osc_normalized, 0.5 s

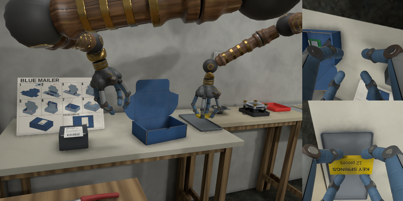R 715 -264 81, 0 0 -100, 84 55 0, 61, tips 0 -41 178, 40 -1 178, -2 40 178, -41 1 177. L 682 303 192, -1 -34 -94, -70 67 -24, 61, tips 0 41 179, 41 0 179, 0 -40 179, -41 0 179. Base. Camera -192 643 457, 84 -49 -24, -50 -87 5

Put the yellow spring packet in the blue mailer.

[-0.217, 0.415, 0.352, -0.001, -0.003, 0.202, 0.53, 0.000, 0.000, 0.000, 0.000, 0.008, 0.000, 0.006, 0.000, -0.006, 0.000, -0.008, 0.000, -0.002, -0.002, 0.002, 0.000, 0.000, 0.000, 0.37, 0.000, 0.000, 0.000, 0.000, 0.000, 0.000, 0.000, 0.000, 0.000, 0.000, 0.000, 0.000, 0.000, 0.000, 0.000]
